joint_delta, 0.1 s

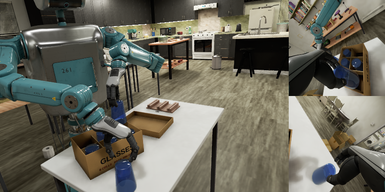R joints 82 17 -87 58 77 -44 2, 650 -66 127, -1 -1 -100, 77 64 -1, 51, tips 16 14 125, 22 79 126, 4 80 126. L joints 61 34 -59 127 48 -83 32, 422 54 213, 0 1 -100, -71 71 1, 44, tips 15 -16 124, 22 -75 125, 4 -77 125. Torso joints 284. Base. Camera 1121 -294 498, -77 55 -33, 60 79 -8

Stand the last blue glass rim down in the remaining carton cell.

R500501500502498501501499t500499500i500500500m500499500 L498490495498491499505485t501481497i499512498m500507498 B500500500
